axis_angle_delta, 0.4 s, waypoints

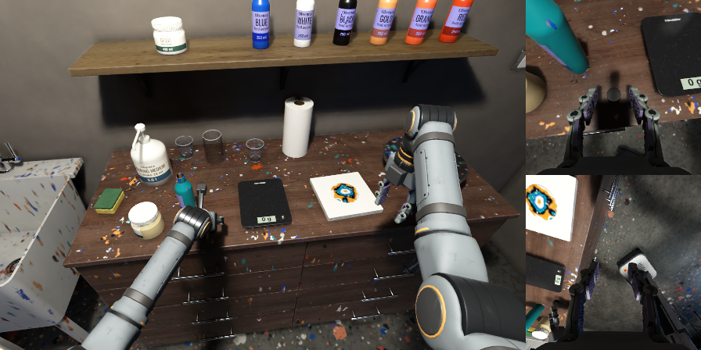R 648 -97 1125, 0 0 -100, -66 -75 0, 51. L 574 379 945, 59 25 -77, 39 -92 0, 54. Head 21 42. Camera 133 32 1622, 69 27 -67, 36 -93 0

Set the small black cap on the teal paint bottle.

right position: 0.0 0.0 0.0
left position: 0.9 0.3 -3.9
